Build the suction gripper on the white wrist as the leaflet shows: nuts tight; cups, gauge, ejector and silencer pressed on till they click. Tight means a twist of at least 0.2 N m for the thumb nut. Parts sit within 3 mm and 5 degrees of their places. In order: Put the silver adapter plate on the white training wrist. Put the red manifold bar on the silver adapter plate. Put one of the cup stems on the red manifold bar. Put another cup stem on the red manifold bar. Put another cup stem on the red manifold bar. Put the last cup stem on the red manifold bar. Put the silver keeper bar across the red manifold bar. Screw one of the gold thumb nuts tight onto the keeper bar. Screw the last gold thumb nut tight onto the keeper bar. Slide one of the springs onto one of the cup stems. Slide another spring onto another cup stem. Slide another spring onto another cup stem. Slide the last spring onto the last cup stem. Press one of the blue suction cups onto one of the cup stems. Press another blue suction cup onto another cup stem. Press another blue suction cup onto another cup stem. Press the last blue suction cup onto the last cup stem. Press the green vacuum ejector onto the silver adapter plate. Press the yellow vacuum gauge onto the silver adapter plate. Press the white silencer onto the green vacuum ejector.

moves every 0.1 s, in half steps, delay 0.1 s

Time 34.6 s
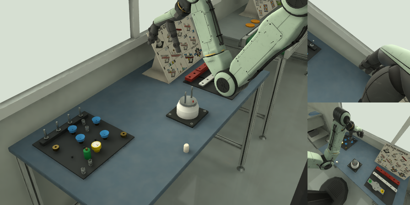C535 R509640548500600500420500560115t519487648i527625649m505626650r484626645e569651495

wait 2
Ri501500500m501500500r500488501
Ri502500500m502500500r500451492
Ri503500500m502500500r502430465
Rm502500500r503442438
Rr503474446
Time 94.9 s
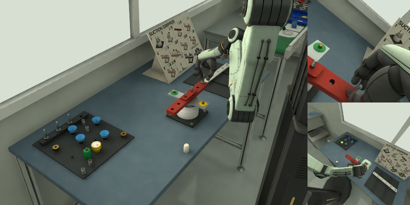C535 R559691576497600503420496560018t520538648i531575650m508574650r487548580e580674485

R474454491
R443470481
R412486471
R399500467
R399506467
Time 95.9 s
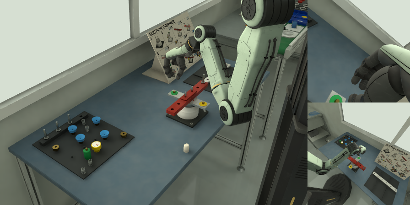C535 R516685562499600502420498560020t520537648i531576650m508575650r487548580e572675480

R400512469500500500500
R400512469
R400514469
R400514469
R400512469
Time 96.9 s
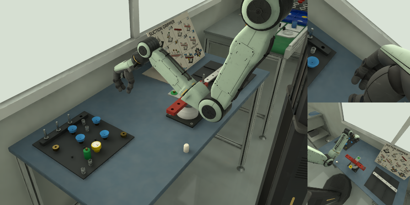C535 R460692544500600501420499560020t520537648i531576650m508575650r487548580e550671485

R400512469
R400514469499500501500
R400514469
R400512469
R400512469
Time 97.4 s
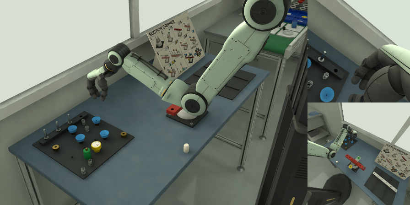C535 R432696535500600500420500560020t520537648i531576650m508575650r487548580e532663487

R401514470
R404518470500500500500
R419524475
R439526482
R464522489
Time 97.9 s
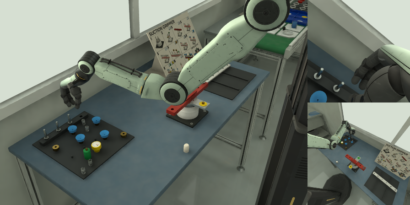C535 R408701527502600500420501560020t520537648i531576650m508575650r487548580e514652487

R485516498
R497510503
hold
hold
hold
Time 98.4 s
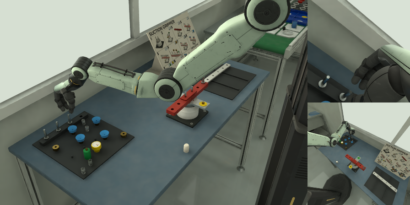C535 R404704526500600500420500560020t520537648i531576650m508575650r487548580e513650487

R500516500
R501530499
R501534499499500501500
R500532500
R500532500
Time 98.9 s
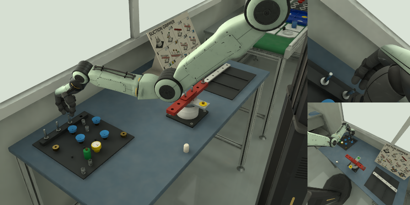C535 R404710526500600499420500560020t520537648i531576650m508575650r487548580e513651487

R500528500i500499500m500499500
R500522500t500504500i500496500m500495500
R500514500i500496500
R500508500i500495500m500495500
Rt500503500i500495500m500495500
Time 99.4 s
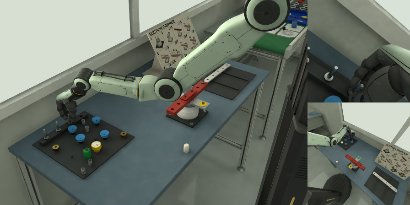C535 R404717526500600499420500560012t520540648i531572650m508571650r487548580e513650487

Ri500495500m500495500
R500498500t499503500i500495500m500495500
Rt499503500i500495500m500495500
Rt500503501i500495500m500496500
Rt500499501i500498500m500499500
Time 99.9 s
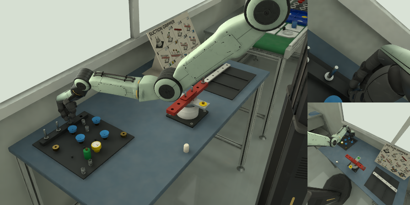C535 R404717526500600499420500560002t519543648i531565650m508564650r487548580e513650487

Rt501503499i499499499m500499499r500500499
R500496500r500500497
R500476500t500506498i500497499m500497499r500500496
R504454502
R524444506r500501497
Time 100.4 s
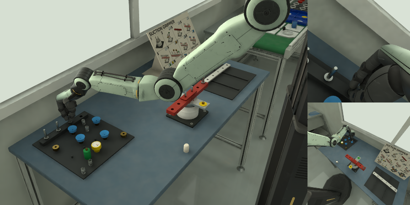C535 R404713526500600499420500560000t520545648i531564650m508563650r487549576e514651487

R545446511i499497499m500497499
R565454519r500501498
R584464525
R595470528
R597472528
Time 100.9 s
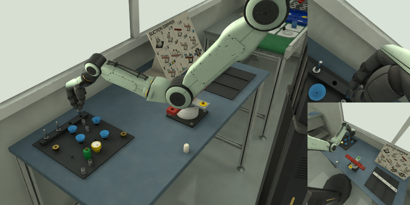C535 R421700530499600500420499560000t520545648i531563650m509562650r487550573e529662486

R599476530
R600478529500500497500
R602478530
R602478530
R600478529
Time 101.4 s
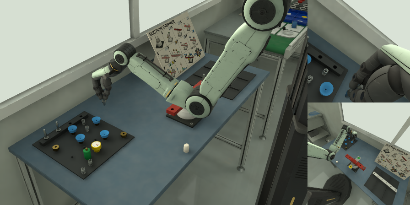C535 R448693538499600500420499560000t520545648i531563650m509562650r487550573e547670485

R600478529
R600480529
R600482529
R602484530
R603486529
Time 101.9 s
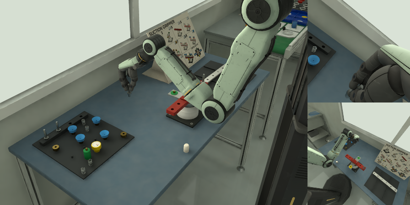C535 R476687546499600500420499560000t520545648i531563650m509562650r487550573e561674483

R602488527
R603488529
R603490529
R603492529
R603494529
